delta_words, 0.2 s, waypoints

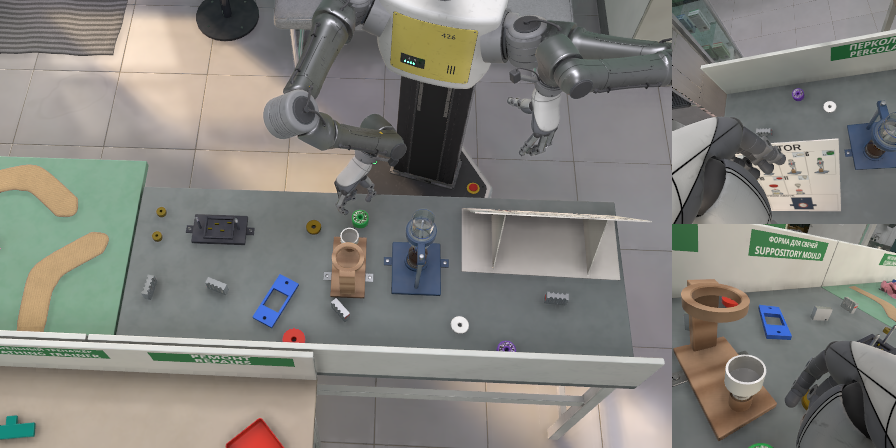R 13 1921 1031, 16 95 -28, -87 0 -49, 38, tips 13 13 128, 16 88 129, 7 47 80, -11 43 72. L 388 1520 1023, -32 87 38, -33 -48 82, 104, tips 9 10 133, 25 -112 135, 6 -113 135, -11 -113 131. Base. Camera 2812, -2 89 45, 100 2 0

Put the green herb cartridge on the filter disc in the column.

R right 3 down 30 away 7 cw 1 close 1t500500500m500500500r500500500 L right 0 tipaway 0t500500500i500500500m500500500 B500500500
